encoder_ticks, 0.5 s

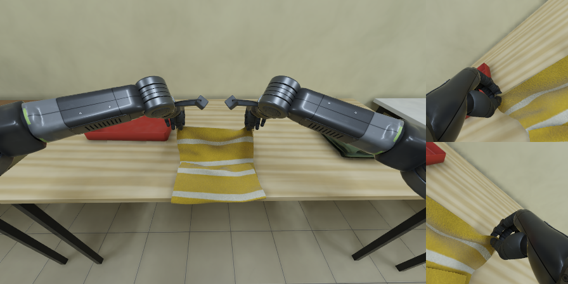R joints 104 34 -83 93 53 -75 61, 651 -131 148, 18 0 -98, 98 0 18, 0, tips 19 48 121, 22 60 126, 4 54 124, -12 51 122, -28 54 109. L joints 114 31 -96 91 59 -69 68, 653 113 146, 18 0 -98, -98 0 -18, 0, tips 15 -50 120, 20 -59 126, 4 -55 124, -13 -51 122, -28 -53 109. Torso joints 176. Base. Head 0 29. Camera 173 0 469, 78 0 -63, 0 -100 0
3234,2437,1108,3103,2653,1195,2745,0,19,48,121,22,60,126,4,54,124,-12,51,122,-28,54,109,3343,2406,951,3086,2719,1267,2818,0,15,-50,120,20,-59,126,4,-55,124,-13,-51,122,-28,-53,109,176,0,0,2048,2047,2374

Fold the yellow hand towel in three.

3238,2441,1098,3111,2655,1198,2753,0,21,79,102,19,34,114,5,46,120,-12,52,122,-28,54,109,3341,2410,951,3096,2716,1266,2823,0,21,-78,102,20,-34,114,5,-45,119,-13,-52,122,-28,-53,109,178,0,0,2048,2047,2373
